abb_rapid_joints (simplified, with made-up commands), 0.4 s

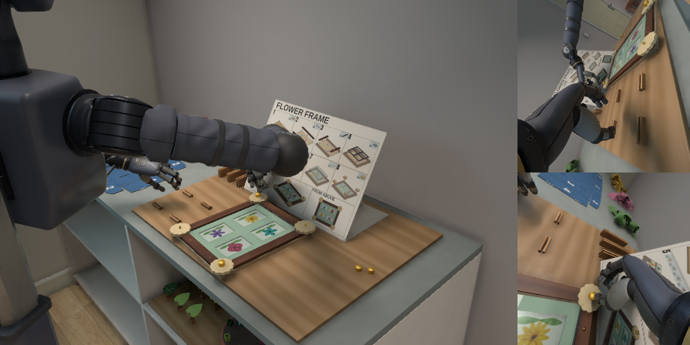R joints 60 51 -78 81 86 -41 -21, 599 -252 69, 0 0 -100, 72 69 -1, 22, tips 14 27 125, 24 64 125, 6 64 125, -10 40 66, -22 39 59. L joints 66 40 -105 100 68 0 -32, 499 1 76, 45 -36 -82, 4 92 -38, 48, tips 15 -15 124, 23 -78 125, 6 -79 125, -10 -40 66, -21 -39 60. Torso joints 754. Base. Camera -574 -769 748, 82 36 -44, 38 -93 -5
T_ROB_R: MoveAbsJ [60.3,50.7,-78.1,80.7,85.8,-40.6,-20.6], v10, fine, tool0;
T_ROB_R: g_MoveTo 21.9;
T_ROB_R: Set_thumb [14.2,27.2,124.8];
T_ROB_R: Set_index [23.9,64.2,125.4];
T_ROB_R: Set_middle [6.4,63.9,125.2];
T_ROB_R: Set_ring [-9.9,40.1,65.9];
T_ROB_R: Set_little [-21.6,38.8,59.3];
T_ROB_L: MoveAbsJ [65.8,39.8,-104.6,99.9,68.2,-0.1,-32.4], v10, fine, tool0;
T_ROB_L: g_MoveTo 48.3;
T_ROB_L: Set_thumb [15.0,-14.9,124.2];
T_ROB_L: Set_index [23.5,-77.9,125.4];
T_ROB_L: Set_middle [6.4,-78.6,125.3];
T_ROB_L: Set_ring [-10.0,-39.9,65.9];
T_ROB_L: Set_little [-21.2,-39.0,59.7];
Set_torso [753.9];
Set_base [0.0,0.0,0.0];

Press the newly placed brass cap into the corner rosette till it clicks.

T_ROB_R: MoveAbsJ [59.4,52.7,-77.9,82.9,86.0,-39.9,-20.5], v30, fine, tool0;
T_ROB_R: g_MoveTo 12.2;
T_ROB_R: Set_thumb [15.4,28.2,124.5];
T_ROB_R: Set_index [23.9,55.2,124.8];
T_ROB_R: Set_middle [6.4,55.2,124.6];
T_ROB_R: Set_ring [-10.0,40.1,65.9];
T_ROB_R: Set_little [-21.3,38.7,59.3];
T_ROB_L: MoveAbsJ [65.9,39.7,-104.7,99.9,68.3,0.0,-32.4], v10, fine, tool0;
T_ROB_L: g_MoveTo 48.9;
T_ROB_L: Set_thumb [15.6,-14.2,124.2];
T_ROB_L: Set_index [23.7,-78.7,125.3];
T_ROB_L: Set_middle [6.4,-78.7,125.2];
T_ROB_L: Set_ring [-10.1,-40.0,65.4];
T_ROB_L: Set_little [-20.8,-39.0,59.7];
